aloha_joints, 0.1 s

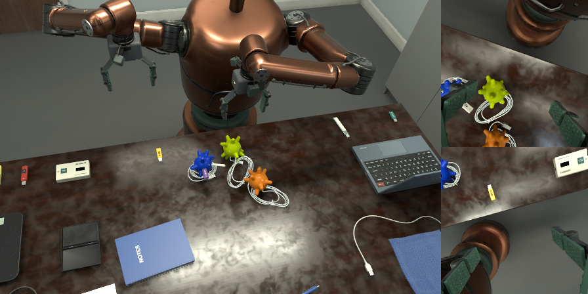R joints -50 95 99 120 -60 114 -146, 314 -409 247, 0 0 -100, 0 -100 0, 126. L joints 110 35 -59 103 -75 103 -82, 433 -49 169, -3 -1 -100, -6 100 0, 127. Torso joints 182. Camera 1291 -393 1121, -60 19 -78, 24 97 5
[1.913, 0.609, -1.033, 1.794, -1.309, 1.797, -1.426, 0.92, -0.869, 1.666, 1.719, 2.086, -1.042, 1.993, -2.556, 0.91, 0.182]

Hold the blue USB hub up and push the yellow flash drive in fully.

[1.920, 0.636, -1.091, 1.734, -1.244, 1.724, -1.342, 0.82, -0.886, 1.687, 1.684, 2.070, -1.074, 1.951, -2.576, 0.63, 0.182]
